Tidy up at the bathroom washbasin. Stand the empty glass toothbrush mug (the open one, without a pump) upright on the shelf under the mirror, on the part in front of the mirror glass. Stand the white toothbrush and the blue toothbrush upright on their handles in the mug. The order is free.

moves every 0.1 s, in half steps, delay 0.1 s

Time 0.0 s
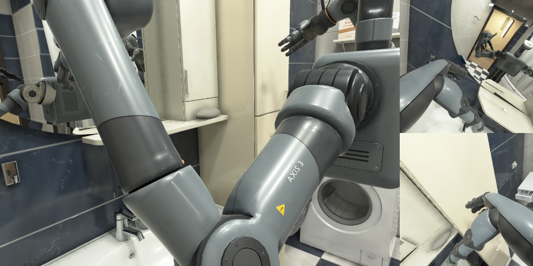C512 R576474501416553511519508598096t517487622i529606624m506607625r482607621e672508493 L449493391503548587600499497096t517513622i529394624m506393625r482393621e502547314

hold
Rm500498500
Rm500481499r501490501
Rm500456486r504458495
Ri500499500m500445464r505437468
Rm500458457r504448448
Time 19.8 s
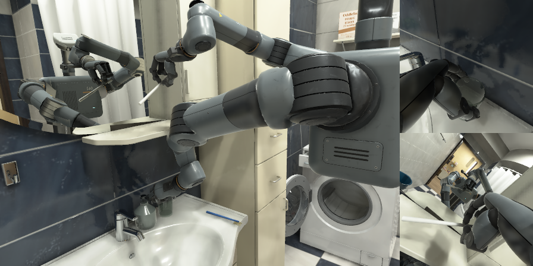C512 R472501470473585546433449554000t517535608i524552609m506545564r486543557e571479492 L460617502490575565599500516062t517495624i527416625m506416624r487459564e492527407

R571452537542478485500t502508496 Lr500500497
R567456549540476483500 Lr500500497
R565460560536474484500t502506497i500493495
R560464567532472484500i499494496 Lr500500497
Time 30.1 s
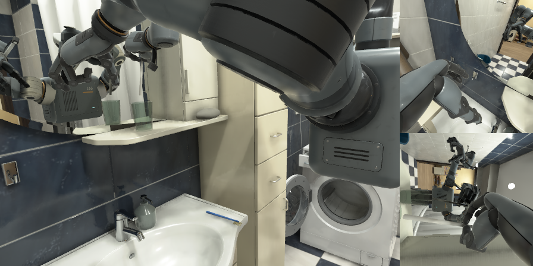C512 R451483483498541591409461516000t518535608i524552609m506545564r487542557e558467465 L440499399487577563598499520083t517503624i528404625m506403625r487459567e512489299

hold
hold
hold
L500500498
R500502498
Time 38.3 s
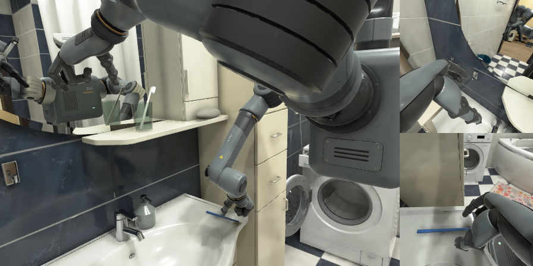C512 R524626481460584537586522545027t517516624i526574625m506544575r487540566e560516486 L440499399487577563598499520083t517503624i528404625m506403625r487459567e512489299

R498512502501502504500i500494499m500500499
R500512502501504504500i500498500m500500501
R500512502t500501500m500500501
R498514502t500507499i500495499m500500499r500500499
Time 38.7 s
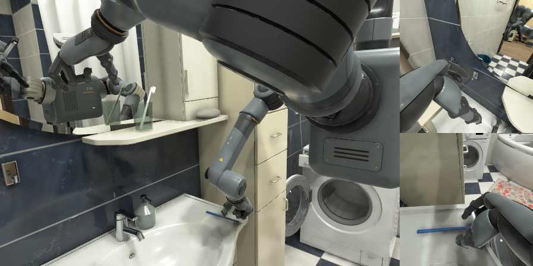C512 R524629481459583538587524543023t517518624i526570625m506544575r487540566e560518485 L440499399487577563598499520083t517503624i528404625m506403625r487459567e512489299

R498512500498500502500t500503500i500501500m500500499r500500501
R500508500t500502500i500501500
Rm500500501r500500501
hold
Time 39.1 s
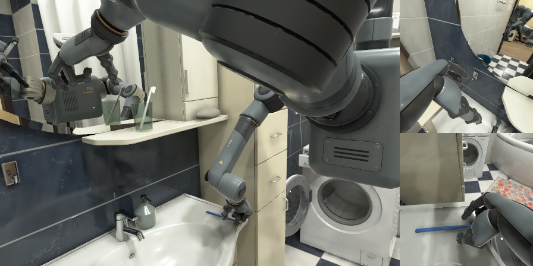C512 R523631481458583537587525543020t517521624i526571625m506544574r487540567e560519485 L440499399487577563598499520083t517503624i528404625m506403625r487459567e512489299

hold
R500502500
R500506500
R500510500
R500512500
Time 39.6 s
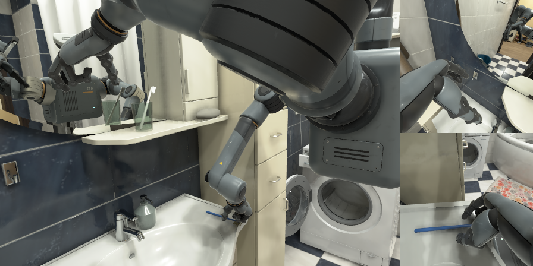C512 R523632481458582538587525543020t517521624i526571625m506544575r487540567e560520485 L440499399487577563598499520083t517503624i528404625m506403625r487459567e512489299

R500512500
R500500500
hold
hold
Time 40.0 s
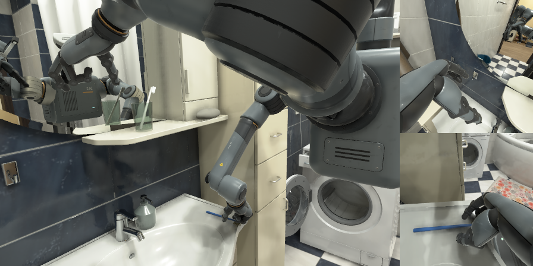C512 R523632481458582538587525543020t517521624i526571625m506544575r487540567e560521485 L440499399487577563598499521083t517503624i528404625m506403625r487459567e512489299

hold
R500500500
Ri500501500
Rt500504500i500498500
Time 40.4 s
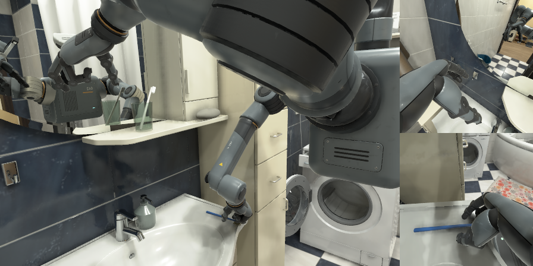C512 R523632481458582538587525543020t517521624i526571625m506544575r487540567e560521485 L440499399487577563598499521083t517503624i528404625m506403625r487459567e512489299

Rt500506500i500496500
R500502500
Rt500505500i500496500
Rt500504500i500496500
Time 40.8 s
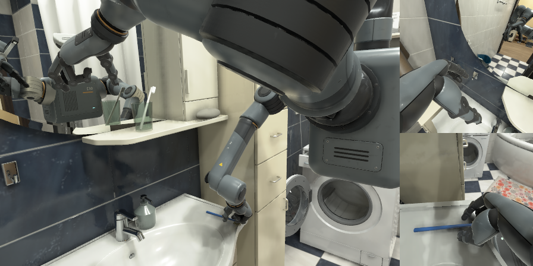C512 R523633481458582538587525543012t517527624i525567625m506544575r487540567e560521485 L440499399487577563598499520083t517503624i528404625m506403625r487459567e512489299

Rt500504500i500496500
Rt500504500i500496500
Rt500505500i500496500
Rt500505500i500495500
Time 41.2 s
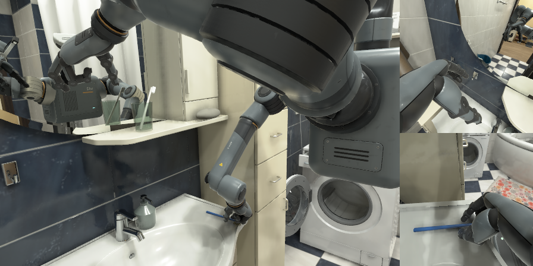C512 R523633481458583537587525543004t517532624i525562625m506544575r487540567e560521485 L440499399487577563598499520083t517503624i528404625m506403625r487459567e512489299

Rt500505500i500495500
Rt500505500i500495500
Rt500505500i500495500
Rt500501500i500499500
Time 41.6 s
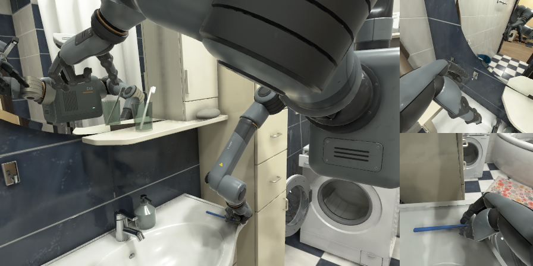C512 R523633481458582537587525543000t517537624i524557625m506544575r487540567e560521485 L440499399487577563598499520083t517503624i528404625m506403625r487459567e512489299

Rt500507497i499494497m500500499r500500499
Rt501512495i499488495m500500497r500500497
Rt502516494i499485494
Ri499486494m500500497r500500497
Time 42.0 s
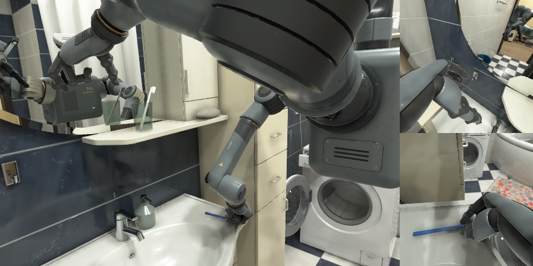C512 R523633481458582537587525543000t515539623i524555625m506544573r487540565e560521485 L440499399487577563598499520083t517503624i528404625m506403625r487459567e512489299

Ri499486494m500500497r500500497
Rt504514495m500500497r500500497
Rm500500497r500500497
Rm500500497r500500497e512516510
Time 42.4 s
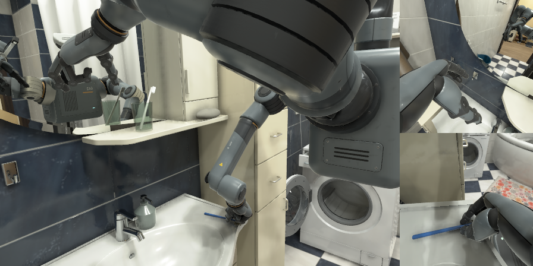C512 R523633481458582538587525543000t515539623i524555624m506544569r487540561e560521485 L440499399487577563598499520083t517503624i528404625m506403625r487459567e512489299

Re526530522
Rt505512496i499489495m500500497r500501497e530536523
R502498502t505515495i499486494m500500497e530534521
R502488502m500500497e519514515
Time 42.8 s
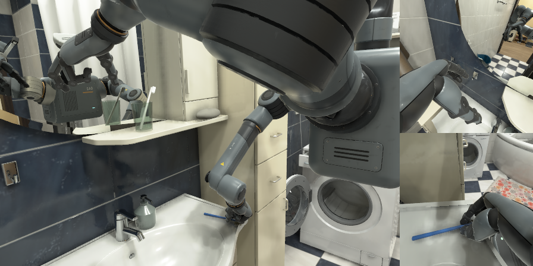C512 R523633481458583537587525543000t515539623i524555624m506544566r487541558e566527490 L440499399487577563598499520083t517503624i528404625m506403625r487459567e512489299

R500476500t504510497i499491497m500501498r500501499
R498460500501496496500t504506498i499494498
R498446498501492492500r500502500
R491430497502486487500r500501500
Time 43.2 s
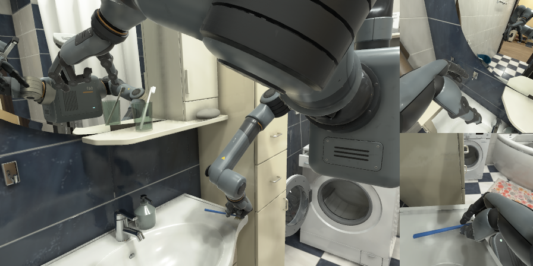C512 R523624481459584536586522546000t517538623i524556625m506545564r487542557e567522492 L440499399487577563598499520083t517503624i528404625m506403625r487459567e512489299

R489416494503480483500
R482402491505472479500t502509497i499491496
R478392488504466475500t503511497i499489496
R473386486505462471500t503512496i499488495
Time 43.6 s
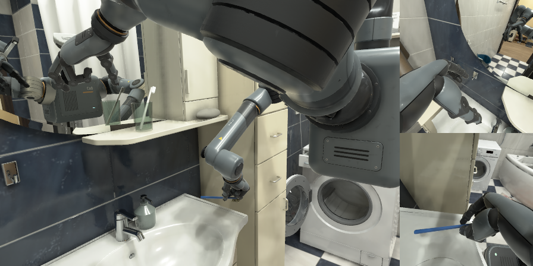C512 R520604479465589531577509563000t517538623i524555625m506545564r486543557e565508493 L440499399487577563598499521083t517503624i528404625m506403625r487459567e512489299

R473384486507460468500t503514495i499487494
R471384485509458468500t504515495i499485494
R469384485509456470500i499486494
R467386485509456470500e499414472
